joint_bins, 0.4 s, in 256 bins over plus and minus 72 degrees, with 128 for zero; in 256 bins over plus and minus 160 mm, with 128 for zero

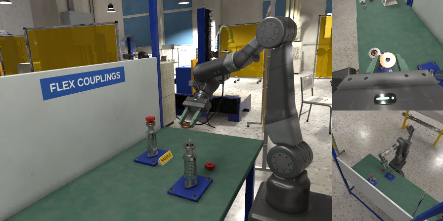R joints 18 17 90 50 84 73, 456 3 255, 17 75 -65, 98 -21 0, 48. Torso joints 392. Base. Camera 11 912 580, 50 -83 -26, -86 -50 -5

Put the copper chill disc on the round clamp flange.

114 122 136 127 129 124 88 128 128 128 128
